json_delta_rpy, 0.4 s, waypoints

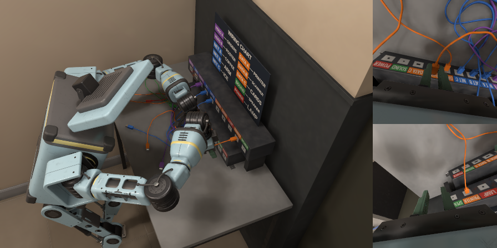R 573 -126 233, 34 1 -94, 1 100 2, 30. L 561 124 101, 32 8 -94, -25 97 0, 16. Base. Camera 337 -1015 1388, 9 67 -74, 99 -13 1

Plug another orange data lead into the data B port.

{"right": {"position": {"x": -0.3, "y": -0.1, "z": 0.3}}, "left": {"position": {"x": 16.2, "y": 4.3, "z": -46.8}, "rotation": {"roll": -0.1, "pitch": -0.3, "yaw": 0.0}, "grip": 0.00}, "base": {"forward": 0.1, "left": 0.0, "turn_left": 0.0}}
